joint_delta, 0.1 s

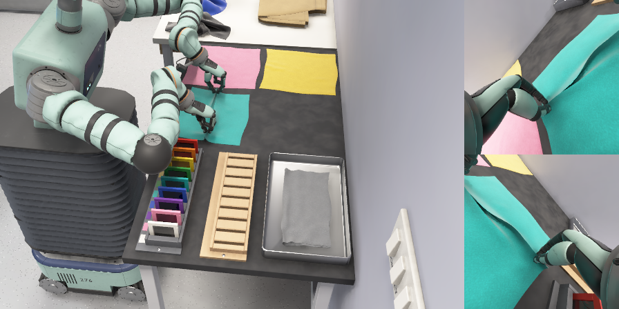R joints 88 48 -73 130 84 -118 139, 462 -57 27, 0 1 -100, 100 0 0, 0, tips 13 40 104, 14 52 105, 6 38 53. L joints 72 62 -59 136 79 -113 124, 469 141 23, 0 0 -100, -100 -1 0, 0, tips 13 -33 103, 14 -46 104, 6 -38 53. Torso joints 137. Base. Camera 659 -1122 973, -8 71 -70, 99 11 0

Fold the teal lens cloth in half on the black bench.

R516507507504524496502501t501511496i501491497m500500500 L515506506503525493505500t500496499i501503499m500500500 B500500500
